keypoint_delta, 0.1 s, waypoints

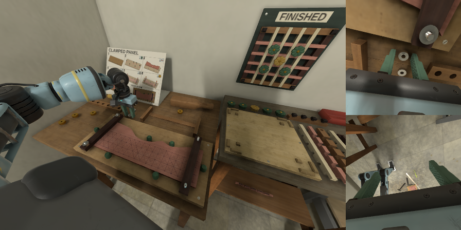R 464 273 -66, 0 100 0, 88 1 -47, 110. L -237 414 478, -1 100 0, -94 -1 35, 35. Base. Head 29 41. Camera 1228, 0 66 75, 100 0 0

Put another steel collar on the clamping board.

R500501499 L500499501533501487468500512 B500500500
